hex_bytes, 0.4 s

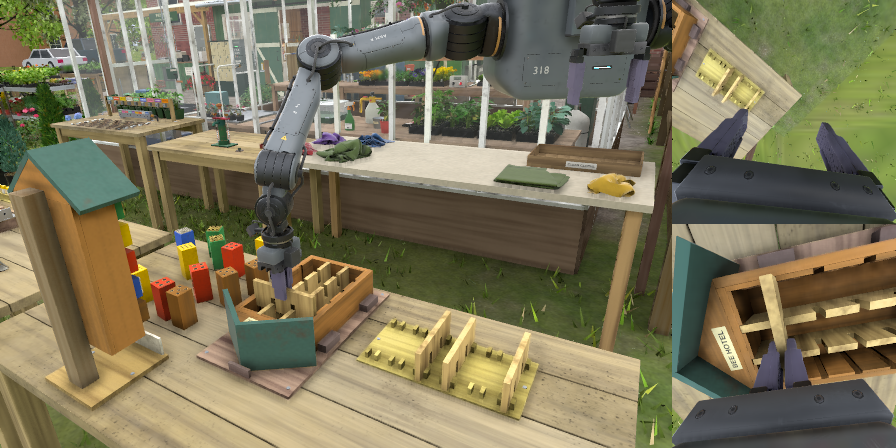R -144 537 919, 0 100 0, 54 0 84, 10. L 485 131 883, 0 100 0, 100 0 -4, 94. Base. Camera 657, -2 38 93, 100 5 0

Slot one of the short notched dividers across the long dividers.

7FD80591E800800800FEB800800800800800800000800800800
